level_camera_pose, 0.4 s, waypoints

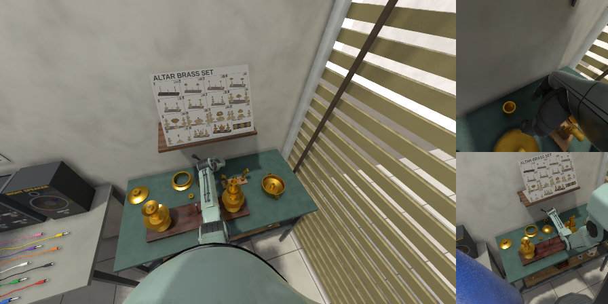R -98 847 664, -25 94 23, 69 0 72, 35, tips 20 19 149, 20 93 150, 8 53 90, -13 48 79. Base. Head -12 46. Camera 937, 0 72 69, 100 0 0
R476712416475594523569500572035t500500500i500500500m500500500r500500500 B500500500 E500500

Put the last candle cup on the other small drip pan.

R472714419476594524570500572034m500500499
